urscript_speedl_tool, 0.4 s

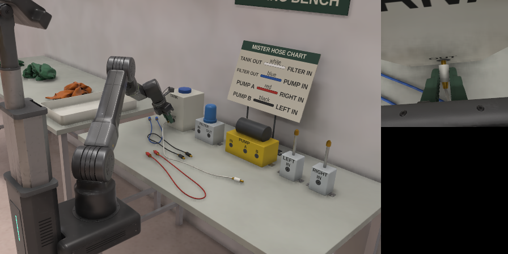R -85 722 1941, 37 86 34, 67 0 -74, 14. Base. Camera 774, 1 36 93, 100 -3 0

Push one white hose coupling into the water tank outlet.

speedl(in_tool([0.026, 0.001, 0.015, 0.00, 0.04, 0.01]), a=5)
rq_move(255)
set_base([-0.001, 0.000, 0.002])
